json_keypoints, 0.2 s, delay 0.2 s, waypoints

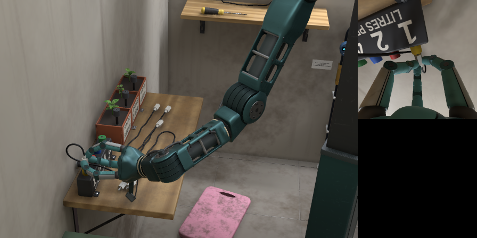R 462 404 106, 97 26 -3, -16 67 72, 4, tips 0 -6 146, 17 10 152, -6 3 149. Base. Camera -303 1299 955, 41 -74 -53, -87 -49 2
{"arm": {"points": [345.9, 372.9, 109.0, 463.7, 395.8, 97.2, 459.8, 412.3, 114.8], "thumb": [0.0, -5.5, 146.5], "index": [16.6, 9.6, 152.1], "middle": [-5.9, 3.4, 148.7]}, "base": [0.0, 0.0, 0.000]}

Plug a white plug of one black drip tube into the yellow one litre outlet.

{"arm": {"points": [347.5, 370.5, 95.2, 467.6, 383.1, 70.0, 458.5, 422.0, 110.6], "thumb": [0.0, 17.1, 129.4], "index": [-27.4, -15.4, 110.3], "middle": [28.1, -16.0, 112.0]}, "base": [-0.1, 0.0, 0.000]}
